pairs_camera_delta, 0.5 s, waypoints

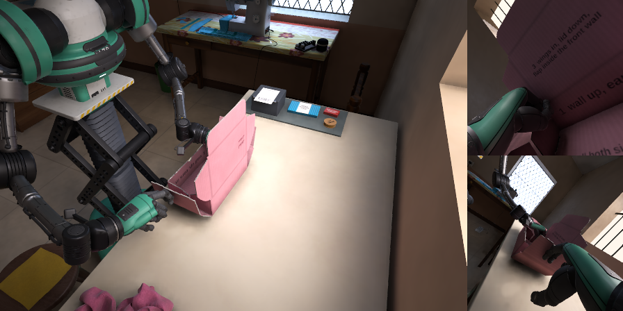R -199 155 765, 37 36 86, 52 -84 13, 68, tips 15 5 125, 24 88 126, 6 88 125, -10 40 64, -21 39 59. L 29 4 975, 70 64 33, -67 41 62, 0, tips 35 -67 101, 21 -42 63, 5 -38 60, -10 -38 59, -22 -37 55. Base. Camera 697, 0 -75 -66

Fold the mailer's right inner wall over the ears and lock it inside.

R: position x=+20 y=-17 z=+19 rotation rx=+1.7 ry=-1.6 rz=-2.5 grip=-5 thumb thumb_x=+0 thumb_y=+4 thumb_z=-1 index index_x=+0 index_y=-4 index_z=+0 middle middle_x=+0 middle_y=-4 middle_z=+1 ring ring_x=+0 ring_y=+0 ring_z=+0 little little_x=+0 little_y=+1 little_z=+0 | L: position x=+6 y=+10 z=+12 rotation rx=-1.0 ry=+1.5 rz=-2.9 thumb thumb_x=-1 thumb_y=+0 thumb_z=+0 index index_x=+0 index_y=+0 index_z=+0 middle middle_x=+1 middle_y=+0 middle_z=+7 ring ring_x=+0 ring_y=+0 ring_z=+0 little little_x=-1 little_y=+0 little_z=+1 | base forward=+0 left=+0 turn_left=+0.0
